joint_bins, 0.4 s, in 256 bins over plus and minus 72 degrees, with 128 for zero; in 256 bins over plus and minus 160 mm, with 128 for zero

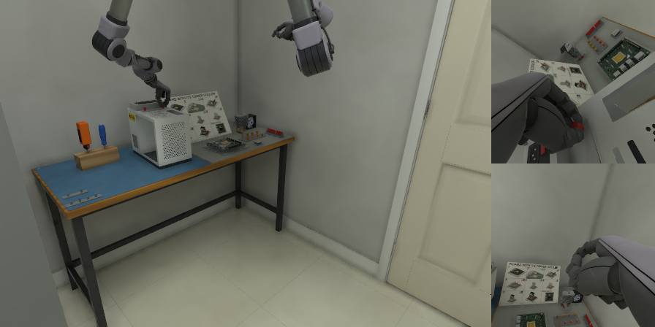R joints -7 21 136 62 -65 -6, 419 -140 1331, 13 60 -79, 75 46 47, 0, tips 33 78 95, 26 110 121, 5 40 64, -11 38 58, -27 36 55. L joints -9 30 84 42 -38 -34, 420 470 1025, 8 17 -98, -93 36 -2, 5, tips 14 -35 124, 21 -56 125, 5 -54 125, -12 -43 56, -28 -40 51. Torso joints 802. Base. Camera -925 -478 1353, 87 31 -38, 34 -94 1

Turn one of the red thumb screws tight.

128 128 128 128 128 128 0 128 128 128 128 128 128 128 128 128 128 128 128 128 128 128 155 131 101 157 75 37 0 129 127 127 128 128 128 128 127 129 128 128 128 128 128 128 128 128 128 128
